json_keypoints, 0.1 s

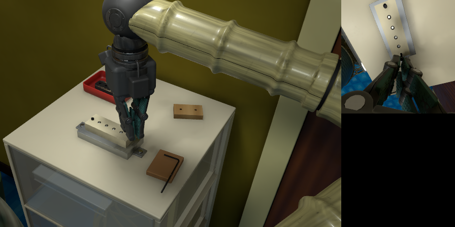R 486 -23 959, -5 -7 -100, 82 -58 0, 6. Camera 15 -325 1446, 71 33 -63, 47 -88 7
{"arm": {"points": [492.5, -14.6, 1078.7, 475.7, -15.2, 959.1, 496.6, -30.0, 959.0]}}

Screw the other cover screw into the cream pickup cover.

{"arm": {"points": [492.2, -14.4, 1072.2, 477.6, -16.5, 952.7, 494.0, -28.1, 952.6]}}
